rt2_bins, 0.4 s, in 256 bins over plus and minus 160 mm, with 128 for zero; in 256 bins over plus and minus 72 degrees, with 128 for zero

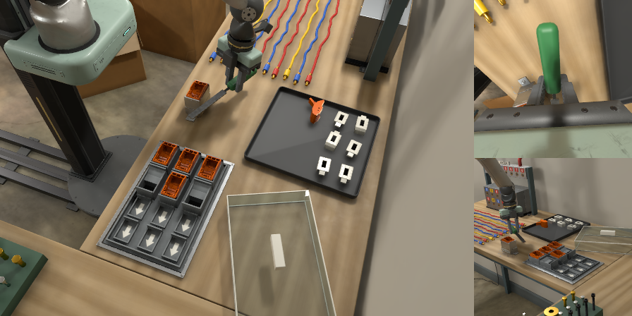R 513 31 66, -8 -12 -99, 93 -37 -2, 25. Base. Camera 774 -690 814, -19 54 -82, 94 35 2

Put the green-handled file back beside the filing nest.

0 120 139 101 128 125 178 210 128 128 128
